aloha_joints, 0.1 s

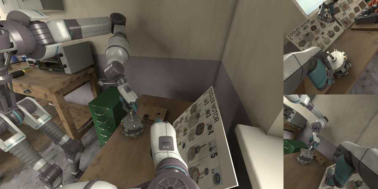R joints 76 30 -42 71 119 -80 -76, 771 -63 169, -9 56 -82, -14 81 57, 19, tips 24 31 133, 25 86 135, 8 54 93. L joints 126 58 -130 132 32 -47 75, 566 171 76, 0 1 -100, -91 41 1, 0, tips 25 -46 133, 27 -70 135, 8 -55 80. Torso joints 458. Base. Camera 811 -359 535, -27 82 -51, 96 28 -4
[2.193, 1.017, -2.271, 2.300, 0.552, -0.814, 1.315, 0.00, 0.025, -0.046, 0.133, 0.027, -0.070, 0.135, 0.008, -0.055, 0.080, 1.334, 0.522, -0.740, 1.248, 2.081, -1.396, -1.329, 0.16, 0.024, 0.031, 0.133, 0.025, 0.086, 0.135, 0.008, 0.054, 0.093, 0.458, 0.000, 0.000, 0.000]

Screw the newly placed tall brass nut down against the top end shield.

[2.189, 1.045, -2.263, 2.290, 0.577, -0.743, 1.220, 0.00, 0.025, -0.045, 0.133, 0.027, -0.071, 0.135, 0.008, -0.054, 0.081, 1.335, 0.522, -0.740, 1.251, 2.080, -1.395, -1.327, 0.16, 0.024, 0.030, 0.133, 0.025, 0.086, 0.135, 0.008, 0.055, 0.093, 0.457, 0.000, 0.000, 0.000]
